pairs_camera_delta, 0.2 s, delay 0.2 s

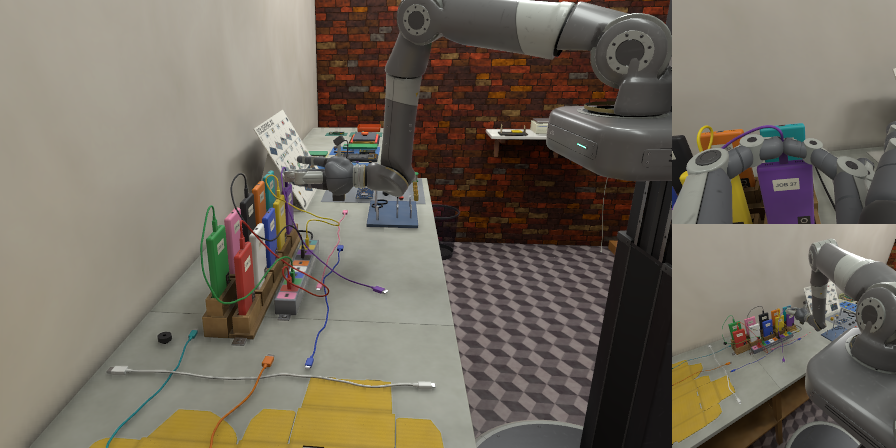R -127 -127 1352, -99 -3 12, 13 -20 97, 0, tips 0 -13 158, 30 126 156, 0 7 161, -30 112 168. Base. Camera 1338, -1 -94 -34

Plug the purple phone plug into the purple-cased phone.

position x=+1 y=+1 z=+0 rotation rx=-0.5 ry=-0.1 rz=+0.2 grip=+16 thumb thumb_x=+0 thumb_y=-8 thumb_z=+0 index index_x=+0 index_y=-1 index_z=+1 middle middle_x=+0 middle_y=+10 middle_z=-1 ring ring_x=+0 ring_y=+13 ring_z=-11 | base forward=+0 left=+0 turn_left=+0.0
